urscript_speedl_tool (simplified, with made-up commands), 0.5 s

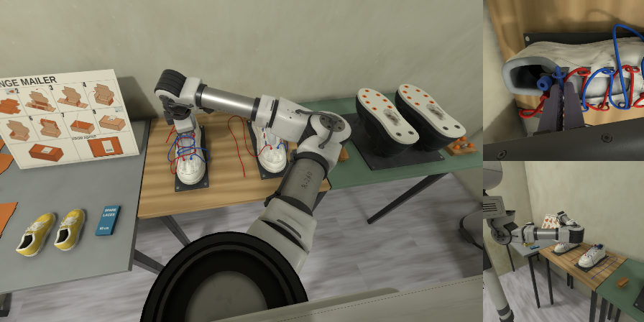R -190 491 500, -12 93 35, 32 37 -87, 4. Base. Head -9 54. Camera 618, 0 80 59, 100 0 0

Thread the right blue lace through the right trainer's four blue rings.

speedl(in_tool([0.013, -0.001, 0.001, 0.00, 0.12, 0.04]), a=5)
rq_move(210)
set_base([0.000, 0.000, 0.000])
set_head([0.00, 0.00])
